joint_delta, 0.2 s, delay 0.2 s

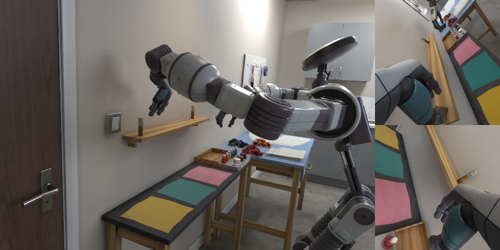R joints 115 69 -91 127 63 -58 19, 648 -235 1096, 24 -20 -95, 73 68 4, 42, tips 21 26 153, 30 89 155, 6 89 154. L joints 117 75 -74 86 118 -79 -74, 706 518 1256, 36 6 -93, -17 99 0, 38, tips 21 -28 154, 30 -87 155, 6 -87 155. Torso joints 487. Base. Camera 51 1520 1437, 44 -88 -19, -89 -46 6

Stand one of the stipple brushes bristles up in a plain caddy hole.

R549469532465670515297499t500500500i500500500m500499500 L500500500500500500500499t500500500i500500500m500500500 B500500500
